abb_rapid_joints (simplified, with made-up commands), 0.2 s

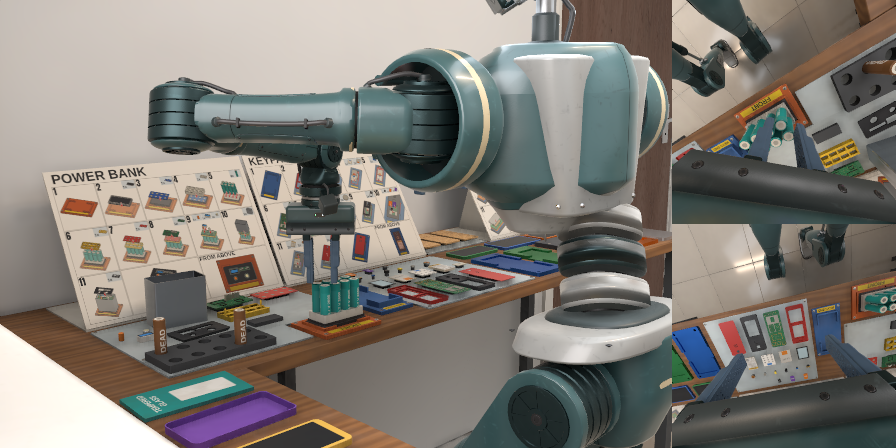R joints 89 43 -75 125 -82 102 -98, 347 -140 217, 0 0 -100, 0 100 0, 110. L joints 94 48 -106 128 84 -78 36, 343 159 94, 0 0 -100, 70 72 0, 29. Torso joints 347. Base. Camera -625 949 402, 75 -64 -17, -65 -76 -2
T_ROB_R: MoveAbsJ [89.4,43.4,-75.3,125.1,-82.1,101.9,-97.6], v10, fine, tool0;
T_ROB_R: g_MoveTo 110.0;
T_ROB_L: MoveAbsJ [93.6,47.8,-105.9,127.7,83.6,-77.8,35.9], v10, fine, tool0;
T_ROB_L: g_MoveTo 28.7;
Set_torso [346.6];
Set_base [0.0,0.0,0.0];

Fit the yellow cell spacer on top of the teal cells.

T_ROB_L: MoveAbsJ [94.6,48.1,-104.3,123.8,86.3,-79.0,37.5], v150, fine, tool0;
T_ROB_L: g_MoveTo 43.0;
Set_base [0.1,0.0,0.0];
